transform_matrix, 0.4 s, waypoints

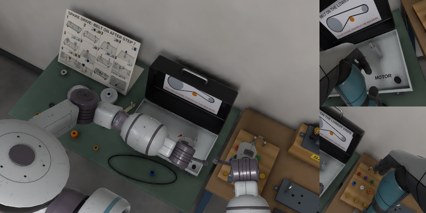R 520 -473 1116, 0 0 -100, 100 0 0, 119, tips 21 -14 152, 30 130 154, 6 130 155. L 524 -258 894, -14 -4 -99, -93 -35 14, 21, tips 24 -30 134, 25 -87 135, 9 -54 92. Base. Camera -144 -411 2537, 45 20 -87, 48 -88 5
right matrix: 0.004 1.000 -0.004 0.520 1.000 -0.004 -0.002 -0.473 -0.002 -0.004 -1.000 1.116; gripper: 0.119; thumb: 0.021 -0.014 0.152; index: 0.030 0.130 0.154; middle: 0.006 0.130 0.155
left matrix: 0.353 -0.925 -0.137 0.524 -0.936 -0.351 -0.043 -0.258 -0.008 0.143 -0.990 0.894; gripper: 0.021; thumb: 0.024 -0.030 0.134; index: 0.025 -0.087 0.135; middle: 0.009 -0.054 0.092
base: 0.000 0.000 0.000

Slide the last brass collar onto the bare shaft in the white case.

right matrix: 0.004 1.000 -0.005 0.520 1.000 -0.004 -0.003 -0.474 -0.003 -0.005 -1.000 1.116
left matrix: 0.037 -0.989 -0.140 0.512 -0.999 -0.040 0.016 -0.174 -0.021 0.139 -0.990 0.918; thumb: 0.025 -0.029 0.134
